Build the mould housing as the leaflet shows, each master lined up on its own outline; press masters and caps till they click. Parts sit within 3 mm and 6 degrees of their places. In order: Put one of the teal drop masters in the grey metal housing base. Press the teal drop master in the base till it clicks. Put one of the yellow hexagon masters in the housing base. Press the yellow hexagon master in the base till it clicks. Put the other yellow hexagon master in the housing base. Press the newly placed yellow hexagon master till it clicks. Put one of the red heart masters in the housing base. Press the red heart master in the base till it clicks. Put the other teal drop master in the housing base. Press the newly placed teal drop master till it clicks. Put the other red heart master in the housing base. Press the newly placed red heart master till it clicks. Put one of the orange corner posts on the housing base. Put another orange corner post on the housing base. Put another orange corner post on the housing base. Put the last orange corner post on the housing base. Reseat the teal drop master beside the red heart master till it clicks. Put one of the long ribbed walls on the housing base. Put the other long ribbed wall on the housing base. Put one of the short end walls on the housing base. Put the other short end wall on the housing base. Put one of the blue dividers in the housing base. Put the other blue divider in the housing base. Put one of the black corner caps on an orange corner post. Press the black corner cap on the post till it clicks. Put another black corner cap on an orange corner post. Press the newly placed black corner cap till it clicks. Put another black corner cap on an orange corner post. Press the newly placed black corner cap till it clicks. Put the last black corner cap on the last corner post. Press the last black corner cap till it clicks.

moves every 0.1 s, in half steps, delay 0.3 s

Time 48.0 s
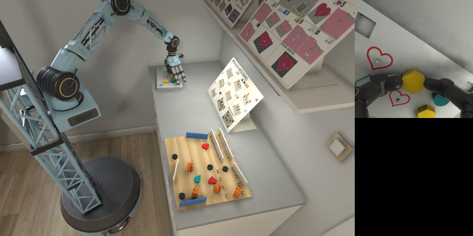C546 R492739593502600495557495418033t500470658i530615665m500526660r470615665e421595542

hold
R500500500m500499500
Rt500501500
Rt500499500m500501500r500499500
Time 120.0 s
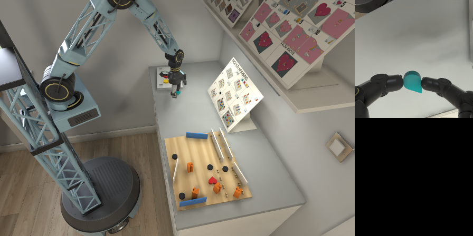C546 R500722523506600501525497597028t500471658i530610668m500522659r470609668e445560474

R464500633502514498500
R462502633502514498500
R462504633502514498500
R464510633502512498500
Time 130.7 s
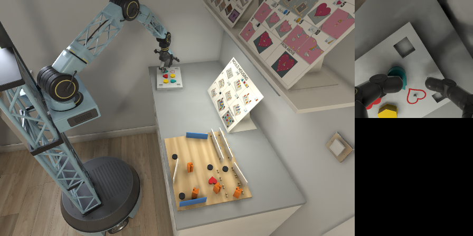C546 R479738615506599509552490585035t500470654i530624657m500529660r470624657e435594531

R502484502t500490508
R504468491t500489507e501468476
R509460467t500491505m500501500
R520460437504500499500t500499499
R529466410t500503496
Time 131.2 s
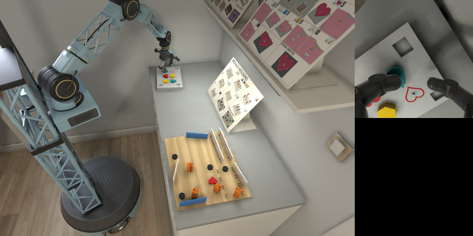C546 R480736616506599509552490585042t500467658i530624657m500533660r470624657e435593531

R534474387502500498500t500504496
R539478373
R540484368
R543490366500500500500
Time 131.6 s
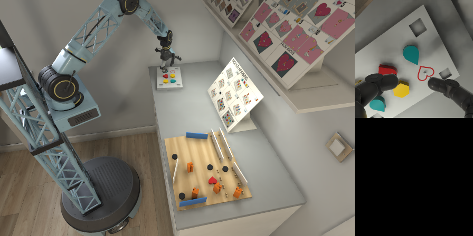C546 R484728602507599511551487585048t500462660i530624657m500534660r470624657e437583521

R543496366
R543498366502500500500
R543498366
R541500366500502500500
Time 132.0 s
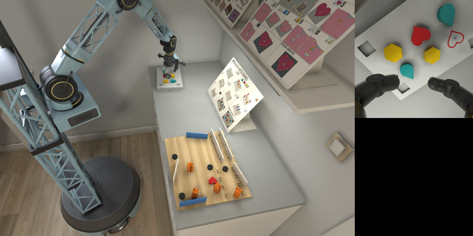C546 R493725576508599513551485585046t500464658i530624657m500534660r470624657e441572505

R540500368500502498500
R540502368
R543500366502500500500
R543500366502500500500
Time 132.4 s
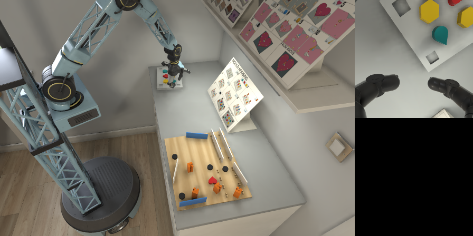C546 R501725549509599514551484584046t500464658i530624657m500534660r470624657e446566488

R541500366
R540500368
R541500366502500498500
R541502366
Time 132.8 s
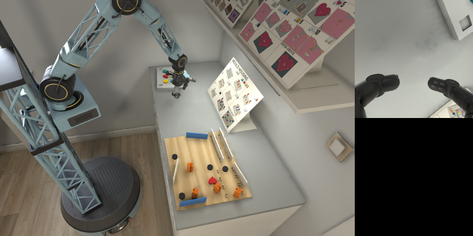C546 R510725522509598515551482584046t500464658i530624657m500534660r470624657e451563469

R541502366
R542500368
R540500368502502498500e502514392
R541500366e498516391
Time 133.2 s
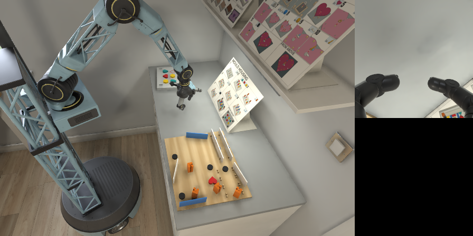C546 R518725495510598517551480584046t500464658i530624657m500534660r470624657e454563448

R541500366e495520394
R540500368e494522402
R540500368502500498500e491524406
R541500366e490528408
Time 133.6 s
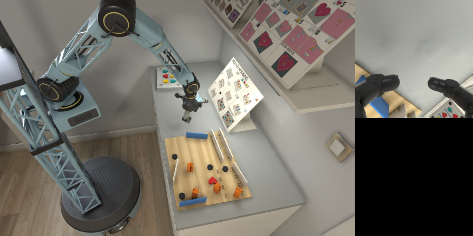C546 R527725468511598518551479583046t500464658i530624657m500534660r470624657e455566427

R540502368502500498500e490532409
R540500368
R540500368502502498500
R540500368
